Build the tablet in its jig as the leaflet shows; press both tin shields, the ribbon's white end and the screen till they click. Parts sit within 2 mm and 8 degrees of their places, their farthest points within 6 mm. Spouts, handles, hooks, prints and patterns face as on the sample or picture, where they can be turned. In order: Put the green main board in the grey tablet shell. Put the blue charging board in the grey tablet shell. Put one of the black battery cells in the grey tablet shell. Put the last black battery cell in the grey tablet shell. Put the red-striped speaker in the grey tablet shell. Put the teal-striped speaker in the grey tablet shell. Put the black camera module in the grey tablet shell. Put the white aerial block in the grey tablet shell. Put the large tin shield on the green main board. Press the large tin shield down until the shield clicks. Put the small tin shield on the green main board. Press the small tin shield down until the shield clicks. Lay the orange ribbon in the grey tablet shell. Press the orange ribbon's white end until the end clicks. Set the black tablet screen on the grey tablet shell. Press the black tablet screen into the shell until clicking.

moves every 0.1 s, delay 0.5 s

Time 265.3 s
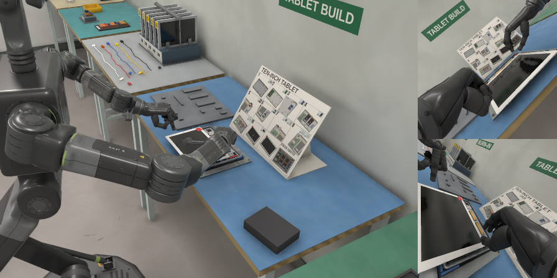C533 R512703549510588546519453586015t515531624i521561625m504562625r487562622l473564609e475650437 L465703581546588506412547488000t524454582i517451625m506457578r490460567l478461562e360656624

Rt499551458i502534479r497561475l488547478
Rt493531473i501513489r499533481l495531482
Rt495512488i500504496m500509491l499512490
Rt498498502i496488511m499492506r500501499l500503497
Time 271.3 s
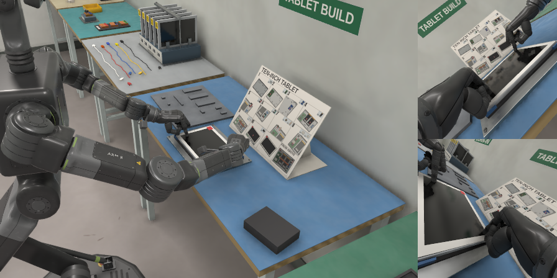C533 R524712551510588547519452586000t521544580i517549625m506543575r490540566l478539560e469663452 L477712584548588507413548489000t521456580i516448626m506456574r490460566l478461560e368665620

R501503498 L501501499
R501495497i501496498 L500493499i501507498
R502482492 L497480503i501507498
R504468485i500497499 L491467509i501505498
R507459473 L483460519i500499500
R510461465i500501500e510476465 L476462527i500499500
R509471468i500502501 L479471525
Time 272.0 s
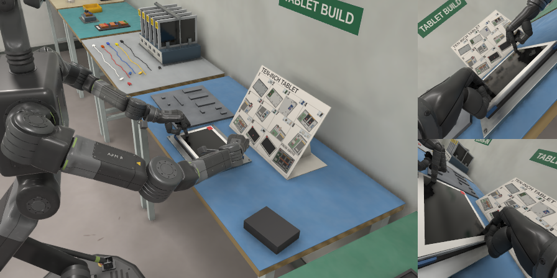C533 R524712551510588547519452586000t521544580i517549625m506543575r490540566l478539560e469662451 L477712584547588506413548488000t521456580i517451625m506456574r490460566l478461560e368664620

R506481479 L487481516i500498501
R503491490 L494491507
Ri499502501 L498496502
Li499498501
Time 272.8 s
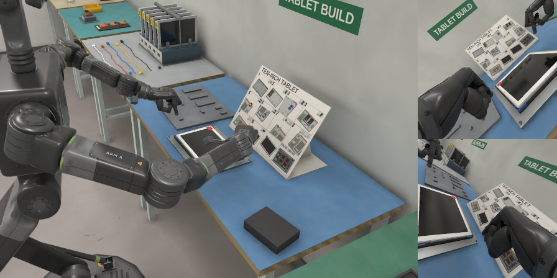C533 R529693537510588546519453586000t521544580i518546624m506543575r490540566l478539560e474651434 L468693596547588506413547488000t521456580i518454624m506456574r490460566l478461560e357643628

Lt500499507i499490503m500500504r500500501
Lt498506527i498475505m499499520r500501513l500502505
Lt496530542i501456503m498478542r499492537l500500526
Lt494553535i503457499m498445545r498456553l497475546
Lt496548517i502467495m499447529r498439542l493440538
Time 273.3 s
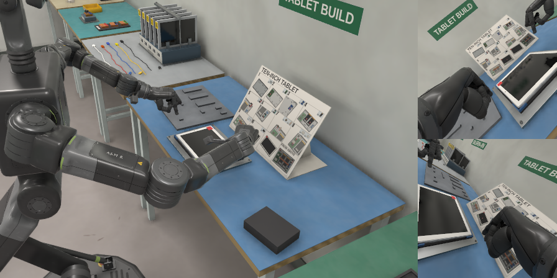C533 R530693537510588546519453586000t521544580i517548624m506543575r490540566l478539560e474651434 L468693596547588506413547488000t521456580i517453624m506456574r490460566l478461560e358643628

Lt498530501i504482496m500463509r499448518l494437516
Lt499512498m500481500r500474501l498462498
Lr500487497l501487495
Ll500494497
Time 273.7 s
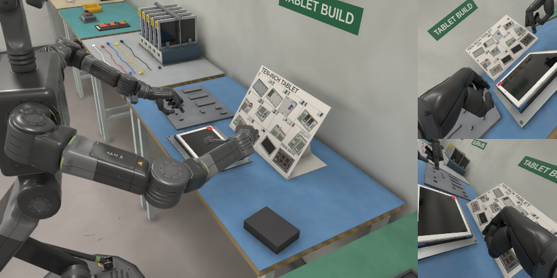C533 R530693537510588546519453586000t521544580i517548624m506543575r490540566l478539560e474651434 L468693596547588506413547488042t517481622i517412628m504436617r489451605l478461588e358643628

Ri500501500 Lr500495499
Rt500500508i499509503m500500504r500500501
Rt498492529i499528505m499502520r500499513l500498505
Rt496468543i500544503m498522542r498511539l500501526
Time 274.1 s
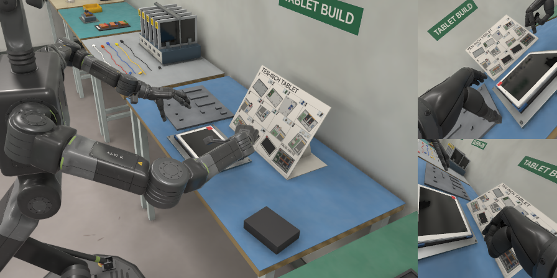C533 R530693537510588546519453586000t521544580i517548624m506543575r490540566l478539560e474651434 L468693596547588506413547488096t515512623i521395624m504395626r488398623l472400605e358643628

Rt495449534i503542499m498555544r497547553l497525546
Rt497454516i504530496m499553529r496564540l493555540
Rt498471501i504518496m500537509r499549517l493559518
Rt499488497m500518500r501526500l497542497
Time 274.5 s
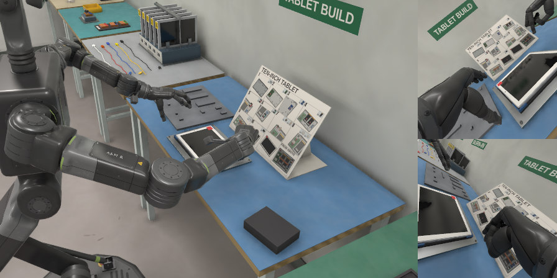C533 R530693537510588546519453586000t520544590i516558627m506543581r490539569l478538561e474651434 L468693596547588506413547488096t515512623i521395624m504393625r487393622l472396602e358643628

Rr501511498l500519493
Rl501508496
Rt500499500m500502500l501504498
Rr500501500
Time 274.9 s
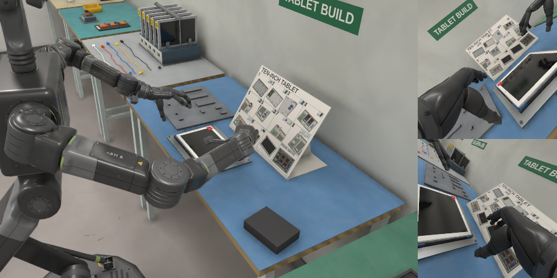C533 R530693537510588546519453586092t515493624i520602625m504597626r486596623l472585609e474651434 L468693596547588506413547488096t515512623i521395624m504393625r487393622l472396602e358643628

hold
hold
hold
hold
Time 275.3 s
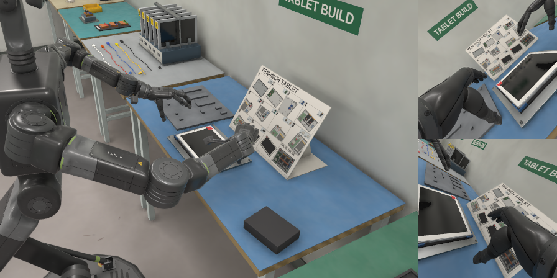C533 R530693537510588546519453586096t515488623i521606624m504606625r487606621l472604602e474651434 L468693596547588506413547488096t515512623i521395624m504393625r487393622l472396602e358643628

hold
hold
hold
hold
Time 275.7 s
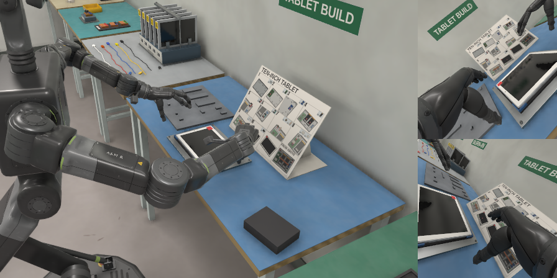C533 R530693537510588546519453586096t515488623i521606624m504606625r487607621l472605602e474651434 L468693596547588506413547488096t515512623i521395624m504393625r487393622l472396602e358643628

hold
hold
hold
hold
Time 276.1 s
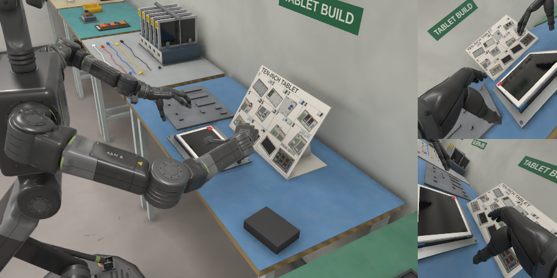C533 R530693537510588546519453586096t515488623i521606624m504606625r487607621l472605602e474651434 L468693596547588506413547488096t515512623i521395624m504393625r487393622l472396602e358643628

hold
hold
hold
hold
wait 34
done
